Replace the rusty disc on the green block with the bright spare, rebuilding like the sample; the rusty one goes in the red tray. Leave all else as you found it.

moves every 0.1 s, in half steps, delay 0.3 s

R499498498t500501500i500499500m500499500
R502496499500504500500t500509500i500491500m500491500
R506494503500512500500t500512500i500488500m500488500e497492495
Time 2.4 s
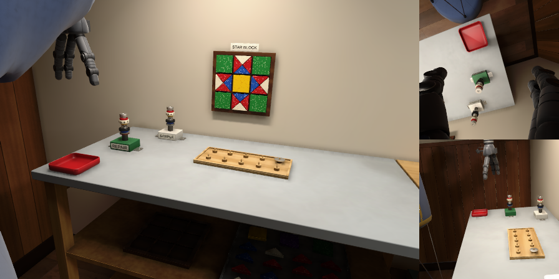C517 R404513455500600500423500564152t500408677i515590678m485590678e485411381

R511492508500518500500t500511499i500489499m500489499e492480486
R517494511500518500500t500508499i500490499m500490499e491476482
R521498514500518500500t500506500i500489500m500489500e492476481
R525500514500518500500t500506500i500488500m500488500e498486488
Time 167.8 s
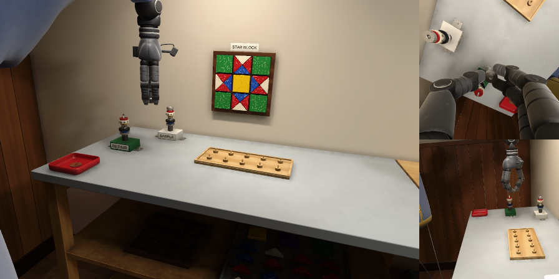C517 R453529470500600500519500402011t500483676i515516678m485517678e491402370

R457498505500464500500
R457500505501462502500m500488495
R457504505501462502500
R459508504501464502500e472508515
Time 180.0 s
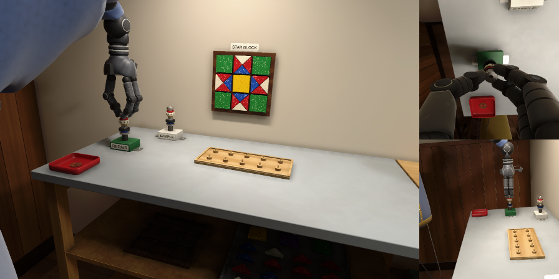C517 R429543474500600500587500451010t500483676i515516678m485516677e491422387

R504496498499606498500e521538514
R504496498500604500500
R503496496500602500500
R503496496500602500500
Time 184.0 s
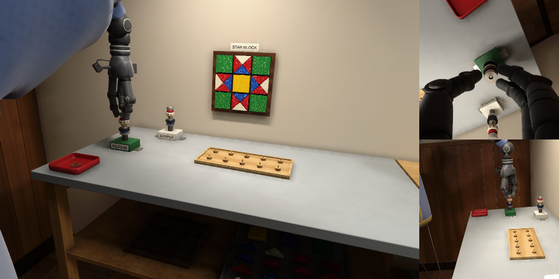C517 R430543472500600500433500574026t500475676i515524678m485524678e496426388

R501498502500392500500
R498498501500392500500e459464488
R496498502501392502500
R498498501501392502500e458464486
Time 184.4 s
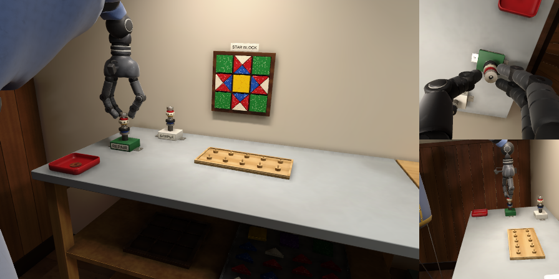C517 R431543473500600500400500507026t500475676i515524678m485524678e491419385

R497498499501396502500
R496496500503406501500
R498496501503412501500e486494496
R498498501500414500500e496502502
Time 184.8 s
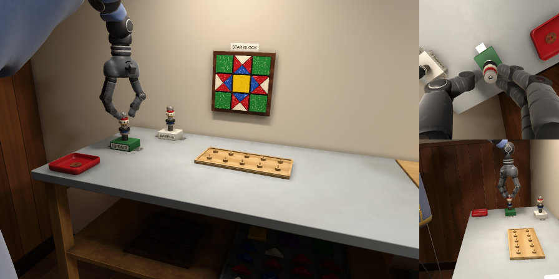C517 R431543473500600499425500434026t500475676i515524678m485524678e481411382

R497500499500414500500e506510506
R496498500501414502500e502504504
R496498497501414502500e504504503
R496496497502414499500e502504504
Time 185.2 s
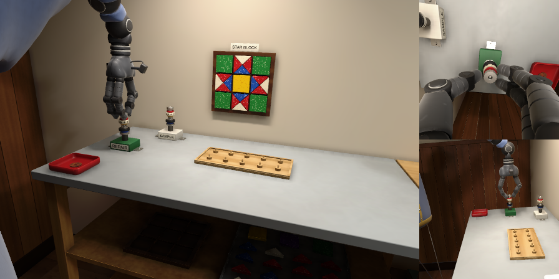C517 R430543474500600500481500402026t500475676i515524678m485524678e477408380

R496498497502414499500e499504503
R496498497500414500500e502506504
R498498496500414500500e499504503
R498498496500414500500e502504504
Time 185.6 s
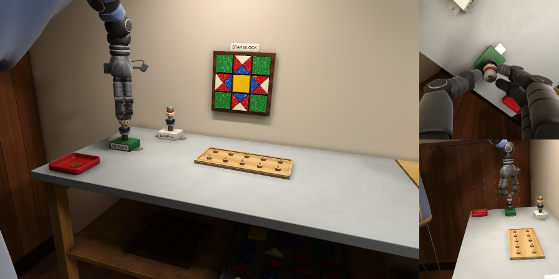C517 R429543474500600500543500410026t500475676i515524678m485524678e477408381

R498496496501414502500e504504503
R499496498501416502500e502502504
R499498498500414500500e505506504
R498498496500416500500e502504504
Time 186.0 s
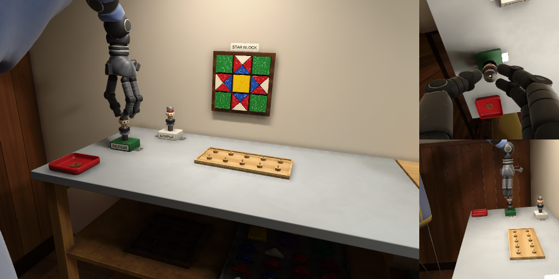C517 R429543473500600500588500453026t500475676i515524678m485524678e476408381

R500500496500416500500e504504503
R500496496501414502500e495496498
R500498496501412502500e500500500
R500498496502414499500e498500501
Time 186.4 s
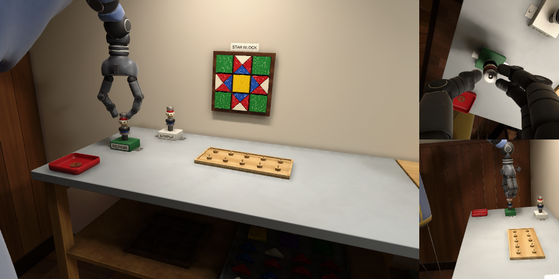C517 R429543473500600500599500513026t500475676i515524678m485524678e477408381

R498498496500422500500e501504502
R499498498500436500500
R499498498500458500500
R499496498500480500500
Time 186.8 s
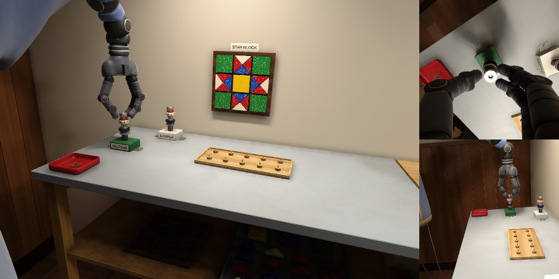C517 R429543473500600500572500569026t500475676i515524678m485524678e477407380

hold
hold
hold
R499498498500502500500t500504500i500495500m500496500
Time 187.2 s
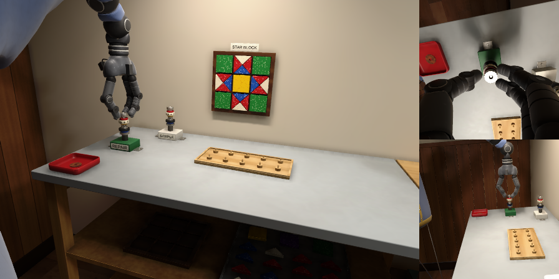C517 R429543473500600500551500586026t500475676i515524678m485524678e474406379

R499498498500506500500
R499498498500510500500t500504500i500495500m500496500
R499498498500514500500t500504500i500495500m500496500
R499498498500522500500t500501500i500499500m500496500
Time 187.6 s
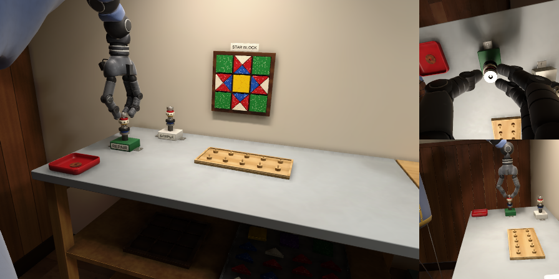C517 R429543473500600500552500585022t500477676i515522678m485522678e474406379

R499498498500536500500t500499500m500496500
R497498499502556499500t500504499i500496499m500498500
R497498499499576498500t500514495i500489496m500492497
R497496499499594498500t500521491i500483493m500486494
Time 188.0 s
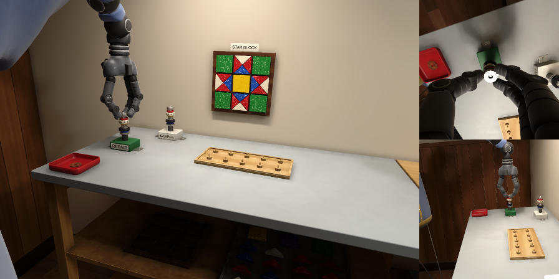C517 R430543473500600500564500577017t500479677i515519679m485518678e476407380

R498498501499606498500t500522490i500481492m500484493
R499496503500610500500i500481492m500484493
R501496502500612500500t500522490
R501496502499610498500m500485494
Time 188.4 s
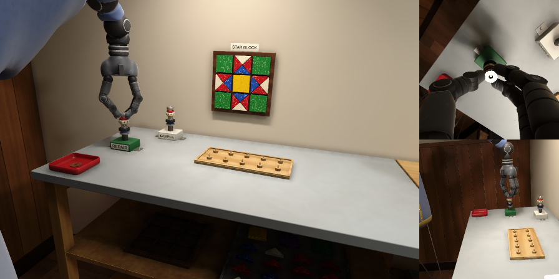C517 R429543473500600500596500529011t500483676i515516678m485515677e482412383

R501496502499606498500i500482493
R501496502499604498500
R503496501499606498500
R504496498499608498500
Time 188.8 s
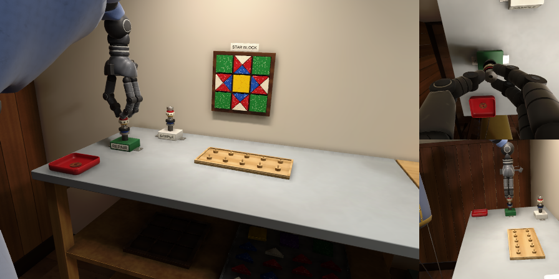C517 R429543473500600500587500450010t500483676i515516678m485515677e491421387

R504496498499606498500
R504496498499604498500
R504496498500604500500
R503496496500600500500e517532511
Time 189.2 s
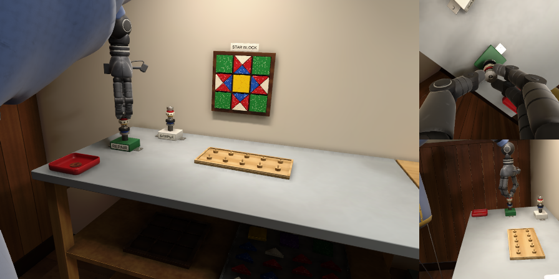C517 R430543474500600500528500404010t500483676i515515678m485515677e497431390

R503496496499602498500
R502496495499602498500
R502496495499602498500
R502496495499598498500
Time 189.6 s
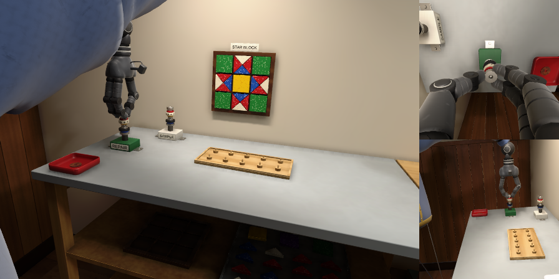C517 R430543474499600500455500411010t500483676i515516678m485515677e502439393

R502496495500596500500e502500499
R499496494500592500500e500490496
R499496494499590498500
R499496494500588500500e497496499
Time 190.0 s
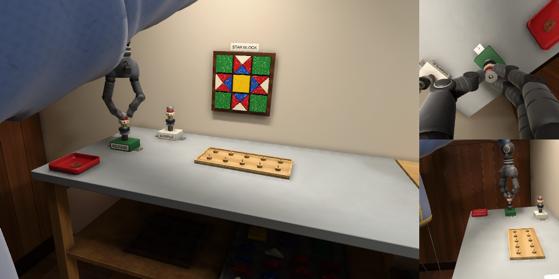C517 R431543473500600500406500465010t500483676i515516678m485515677e505446395

R497496495500588500500e498490496
R497496495500588500500
R497496495500588500500e499504503
R495496496500592500500e495492498
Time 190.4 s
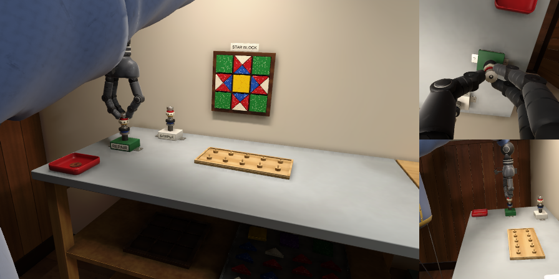C517 R431543473500600500405500530010t500484676i515516678m485515677e505444394

R495496496499596498500
R496496497498596501500e499504503
R496496497498592501500e496496500
R496496497500588500500e496500502
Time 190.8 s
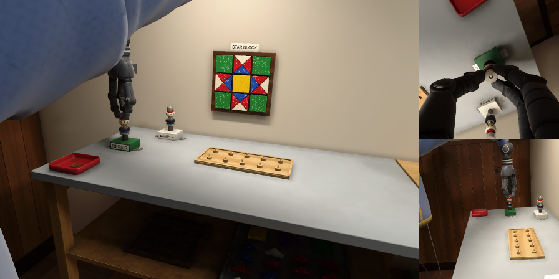C517 R430543472500600500444500583010t500483676i515516678m485515677e505443394

R496496497500576500500e495492498
R497496499500556500500e487472493
R497496499500532500500
Rt500520491i500482492m500486494e492490498
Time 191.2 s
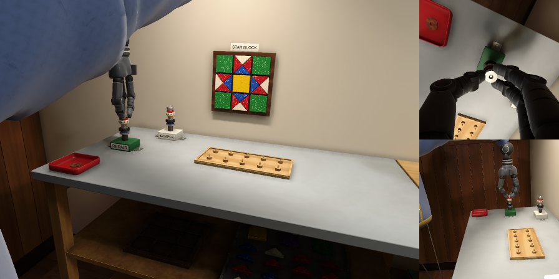C517 R430543472500600500507500600010t500483676i515516678m485515677e505444394

Rt500517492i500484493m500488495
Rt500514494i500486494m500490496
Rt500512495i500489496m500492497
R499496498500498500500t500505498i500496498m500497499e492488498
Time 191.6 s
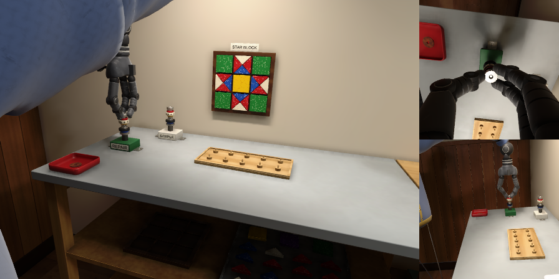C517 R430543472500600500526500596010t500483676i515516678m485515677e503440393

R499496498500496500500t500499500i500501500m500501500e488480495
R499496498500490500500t500499500i500502500m500502500e487478493
R499498498500482500500t500497500i500502500m500503500e488480495
R499498498500468500500t500497500i500503500m500504500
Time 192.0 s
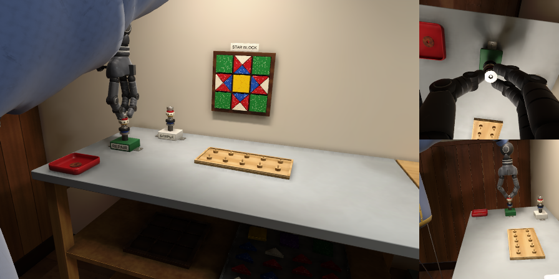C517 R430543472500600500525500597012t500482676i515517678m485516677e503439393

R499498498500450500500t500495500i500506500m500506500
R501498497500428500500e486476491
R502498499502410499500i500503499
R500496500503404501500
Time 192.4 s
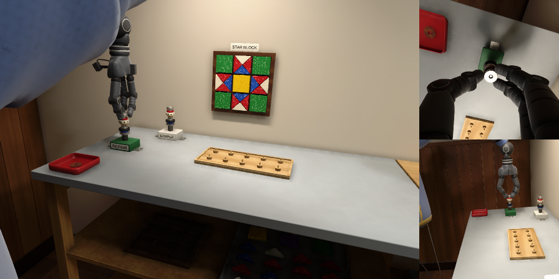C517 R430543472500600500507500600019t500478676i515520679m485520678e500434391

R500498500501408502500
R502498499500410500500
R502498499500402500500
R501496502500394500500i500499500
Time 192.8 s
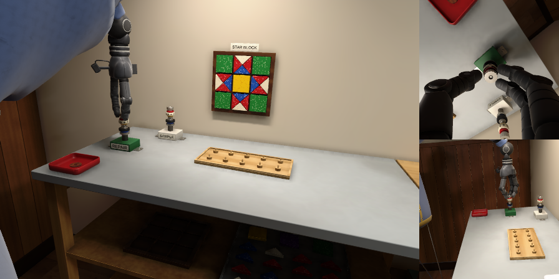C517 R430543472500600500446500584026t500475676i515524678m485523678e497428389

R499496503501392502500e467462486
R499498503501392502500
R498498501502392499500
R497498499502394499500e460466485
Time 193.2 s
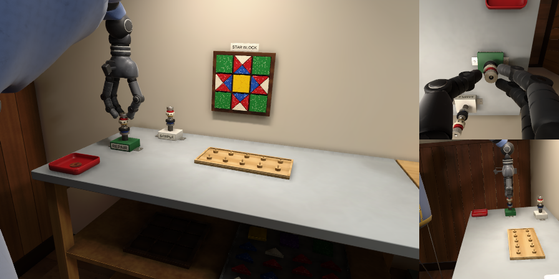C517 R431543473500600500404500527026t500475676i515524678m485523678e492422387

R498496501501394502500
R498498501501398502500e458468486
R498498501501404502500
R497496499500410500500e482490496
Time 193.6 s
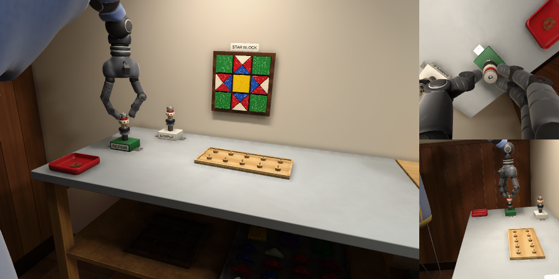C517 R430543473500600500413500451026t500475676i515523678m485523678e484413383

R497498499501414502500e502504504
R497500499501414502500e507508505
R497498499501414502500e500504504
R495496498502414499500e502506504
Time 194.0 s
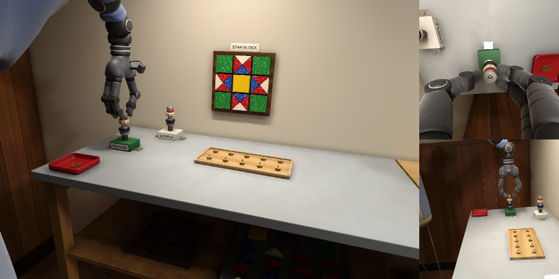C517 R430543474500600500465500406026t500475676i515523678m485523678e476407380

R495496498502412499500e502504504
R496498497500414500500e500504504
R499498498500416500500e502504504
R498498496501414502500e501504502
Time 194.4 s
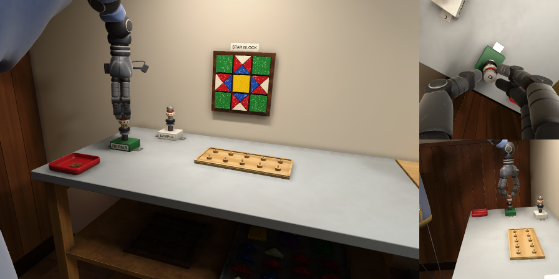C517 R430543474500600500527500404026t500475676i515523678m485523678e477408381

R498498496501412502500e504504503
R498498496500414500500e502504504
R498498496500416500500e502504504
R498498496500414500500e504506503
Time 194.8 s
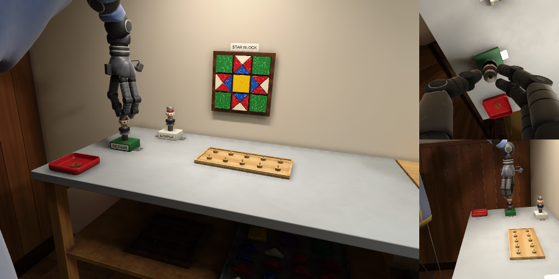C517 R430543473500600500579500439026t500475676i515523678m485523678e477408381

R498498496501414502500e503502501
R498498496501414502500e504504503
R501496497502414499500e496498500
R500498496502416499500e498500501
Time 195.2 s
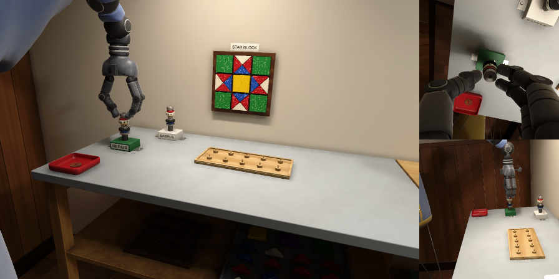C517 R429543473500600499600500497026t500475676i515523678m485523678e477408381

R500498496500416500500e498500501
R500498496500418500500e501502502
R501498497500434500500
R499498498501454502500
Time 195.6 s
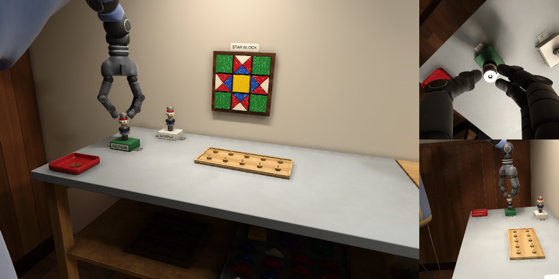C517 R429543473500600500583500556026t500475676i515523678m485523678e476407380

R499496498500478500500
R499496498
R499498498500500500500
hold
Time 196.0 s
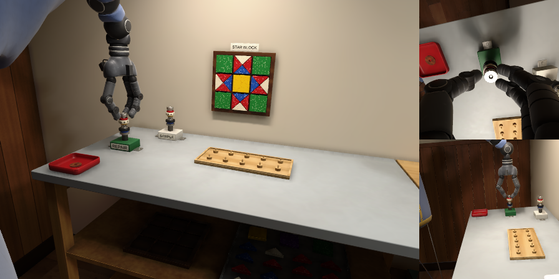C517 R430543472500600500551500586026t500475676i515523678m485523678e475406379

Rt500505500i500496500m500496500
R498498501500504500500
R498498501500506500500t500505500
R499498498500510500500t500505500i500496500m500496500
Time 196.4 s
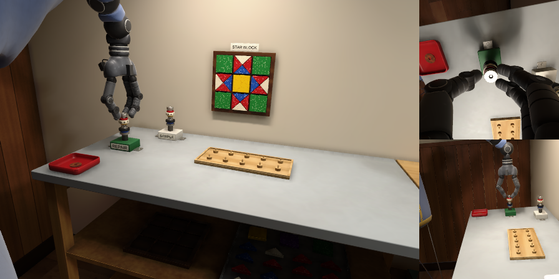C517 R430543472500600500551500586025t500475676i515523678m485523678e475405379

R499498498500516500500t500499500
R499498498500526500500t500499500i500501501m500496501
R497498499500542500500t500504499i500499500m500499500
R497498499500562500500t500515495i500492497m500493497
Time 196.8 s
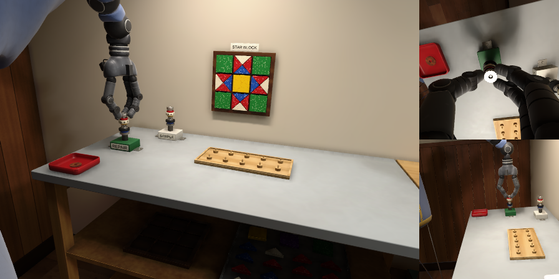C517 R430543472500600500556500583016t500480677i515519678m485519678e475406380

R498498501499582498500t500522491i500484494m500487494
R499496503499598498500t500524489i500482493m500484493
R499496503499608498500
R501496502500612500500t500523489m500485494
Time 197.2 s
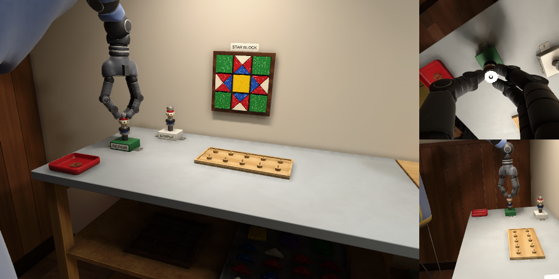C517 R429543473500600500582500558012t500482676i515518678m485516677e479409381

R502496504499610498500i500483493
R503496501499608498500
R503496501499608498500
R503496501499606498500
